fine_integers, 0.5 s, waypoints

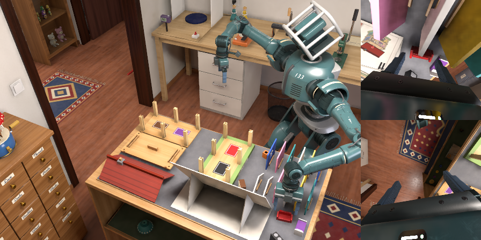R 400 -257 258, 0 1 -100, 17 98 1, 110. L 421 547 65, 12 17 -98, -82 58 -1, 77. Base. Camera 1044 1362 1419, -17 -74 -65, -96 28 -6
39977,-25717,25754,-2757,-31275,-83,11000,42069,54750,6499,-13604,26205,1344,7700,0,0,0

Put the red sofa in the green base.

39988,-25716,25751,-2758,-31274,-82,11000,42371,55429,3205,-13512,26247,1386,7700,-10,-13,1
